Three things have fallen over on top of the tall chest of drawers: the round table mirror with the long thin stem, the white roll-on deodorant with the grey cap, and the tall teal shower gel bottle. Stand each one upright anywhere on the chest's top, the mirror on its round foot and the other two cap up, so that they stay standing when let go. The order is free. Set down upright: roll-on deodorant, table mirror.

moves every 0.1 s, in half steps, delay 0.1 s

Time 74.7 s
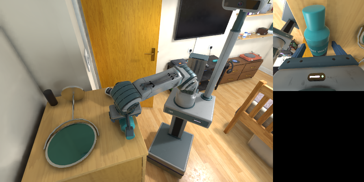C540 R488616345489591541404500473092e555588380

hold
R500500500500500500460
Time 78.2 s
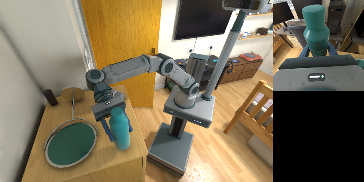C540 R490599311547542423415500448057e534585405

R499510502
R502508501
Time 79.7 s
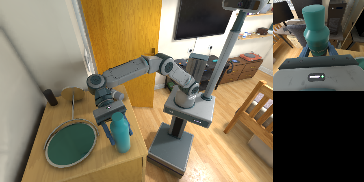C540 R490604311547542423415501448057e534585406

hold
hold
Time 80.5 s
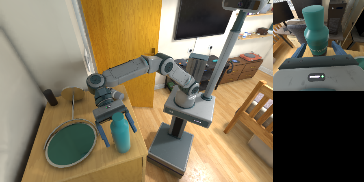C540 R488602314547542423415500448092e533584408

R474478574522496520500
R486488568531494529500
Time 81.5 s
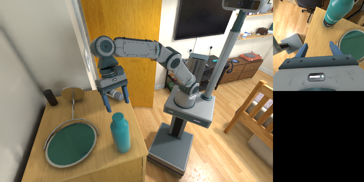C540 R484598347512595472426490433076e547575406

R501496564541490537500
R502494566539490536500
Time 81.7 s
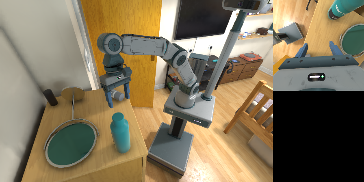C540 R484598352503599483429490430076e550573406

R501492568539490535500
R498492569539490536500
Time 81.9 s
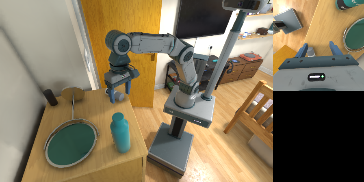C540 R484597360490599497433491427076e558568408

R495496566539490536500
R493502556538490534500
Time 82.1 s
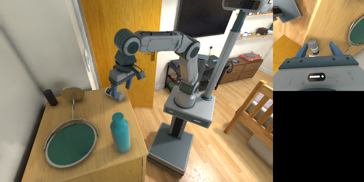C540 R483596369474596513437494422076e568563412

R488508547534490532500
R484516532525492524500
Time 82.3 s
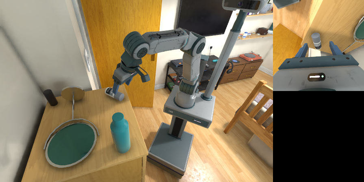C540 R483596374465591522440496420076e571562413

R485520520516496513500
R490516509508498506500
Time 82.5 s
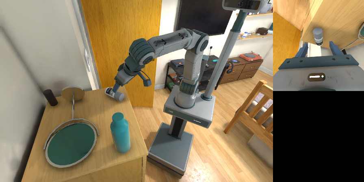C540 R481598378456585530442498418076e574560415

R497508503
hold
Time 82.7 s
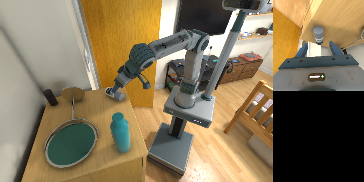C540 R480600379453582532443500418076e574560415

hold
R487516505
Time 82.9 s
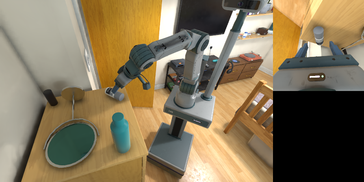C540 R480600379453582532443500418076e574560415

R476532511
R469546517501500503500
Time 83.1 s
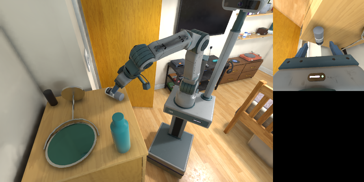C540 R478602380453582532443500418076e573560415

R465550520501498503500
R470546520
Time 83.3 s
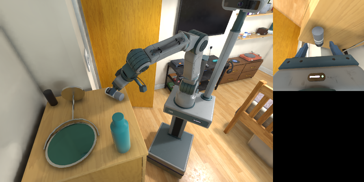C540 R475606381453582533443500418076e573560415

R475540517
R481532514
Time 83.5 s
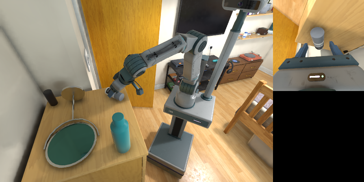C540 R471612384452582533444500417076e571561414

R487524510
hold
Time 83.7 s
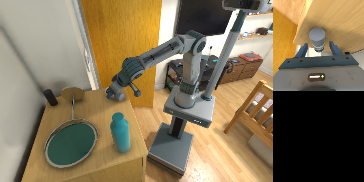C540 R470615385452582532444500417076e570561414

hold
R500500500
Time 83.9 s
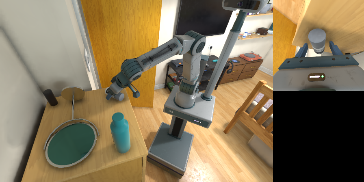C540 R469616385452582532444500417076e570561414

hold
R500500500500500500460
R500500500500500500460
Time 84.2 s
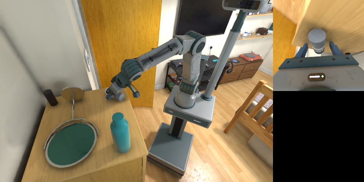C540 R469616385452582532444500417076e570562414

R500500500500500500460
R500500500500500500460
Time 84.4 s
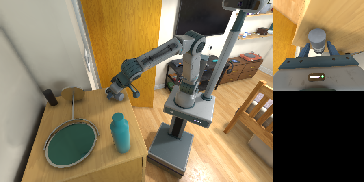C540 R469616385452582532444500417041e570562414

R500500500500500500490
R500500500500500500490
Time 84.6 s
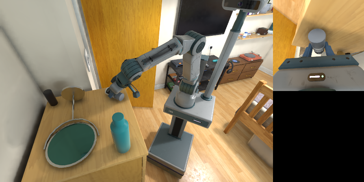C540 R469616385452582532444500417041e570561414

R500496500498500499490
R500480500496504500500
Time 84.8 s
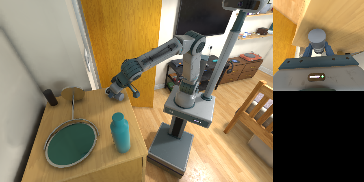C540 R469616385452582532444500417041e570561414

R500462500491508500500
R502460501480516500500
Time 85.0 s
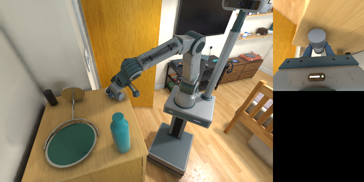C540 R469615385453582532443499418041e570561414

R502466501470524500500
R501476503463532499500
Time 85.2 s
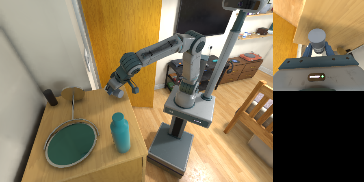C540 R469610385454584529439493421042e570561415

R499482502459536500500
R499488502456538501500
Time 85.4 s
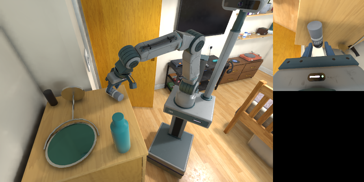C540 R469607386457588522430483431042e570561417

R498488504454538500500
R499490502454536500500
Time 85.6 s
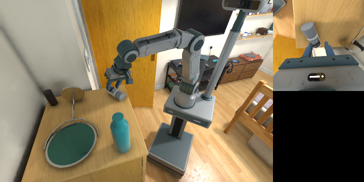C540 R469606386459590513421473445042e570560419

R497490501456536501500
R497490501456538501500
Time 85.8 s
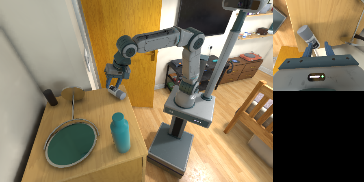C540 R469605386460592501414463466042e571559423

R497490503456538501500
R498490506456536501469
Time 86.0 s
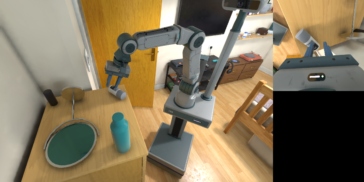C540 R469604386460591494411460481031e572558424

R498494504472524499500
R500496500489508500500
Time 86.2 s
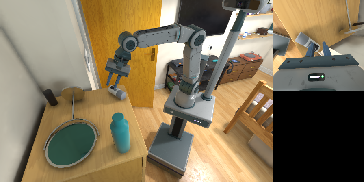C540 R468603387458590485409458500012e574557427

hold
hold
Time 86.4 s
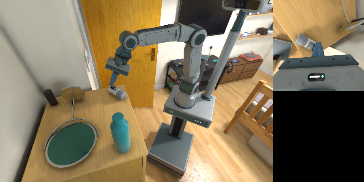C540 R468603387458589482409458506000e575557428

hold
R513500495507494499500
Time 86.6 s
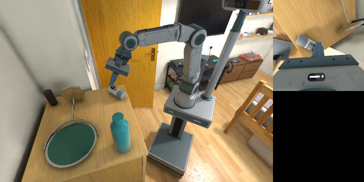C540 R468603387458589482409458505000e575557428

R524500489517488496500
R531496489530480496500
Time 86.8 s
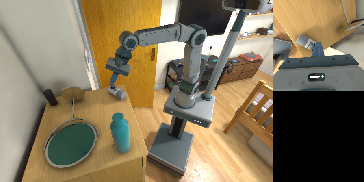C540 R470603386459590484409459501000e575557427

R527496492539474495540
R524494495542470494540
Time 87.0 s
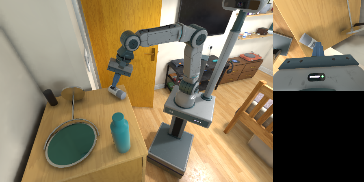C540 R473602385461592492409461488000e575558425

R522492494544468493540
R523488492544468495540
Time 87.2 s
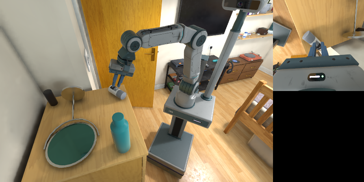C540 R476601384464593502410466472040e573558422

R522488490544468495536
R523488488543466497500
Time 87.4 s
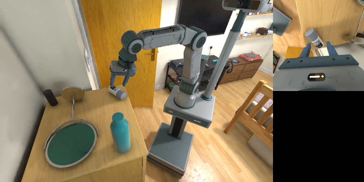C540 R478600383465593513414473456076e573559420

R521490487542468499500
R517492490539470500500
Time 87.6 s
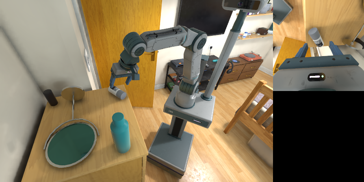C540 R480599382464591521419480445076e573559418

R511498494537472501500
R502506501529480499500
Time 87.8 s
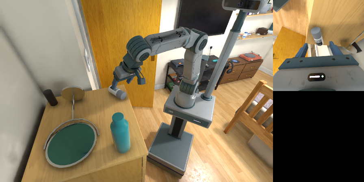C540 R482598381460586532427492432076e574560416

R496512505518488499500
R494510504508494501500
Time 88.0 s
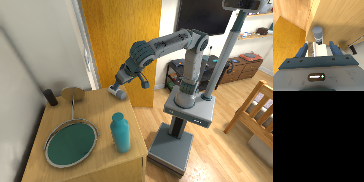C540 R483598381459583536431498427076e573560415

hold
R499500502500500500500
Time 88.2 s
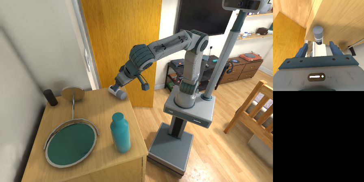C540 R482600382457582538433500426076e574560415

hold
hold
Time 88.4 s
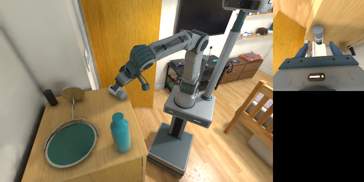C540 R482600382457582538433500426076e573560415

R492516508
R483534514500498500500
